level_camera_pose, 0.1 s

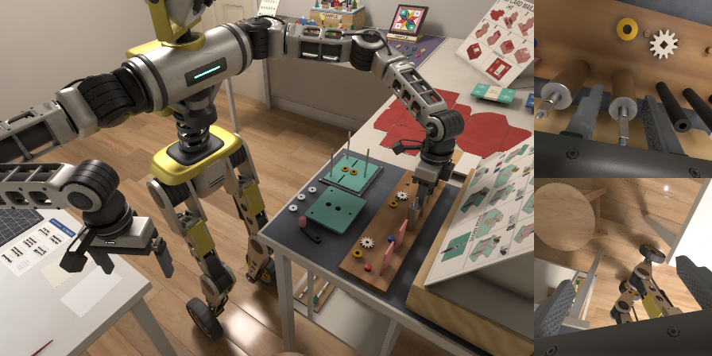R -284 519 371, 0 100 0, -99 0 12, 110. L 353 631 633, 0 100 0, 61 0 79, 43. Base. Camera 715, -5 65 76, 100 8 0
R429630343500600500401500512110 L588658408500600500561500579043 B500500500

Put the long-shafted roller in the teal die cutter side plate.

L588658408500600500561500579003
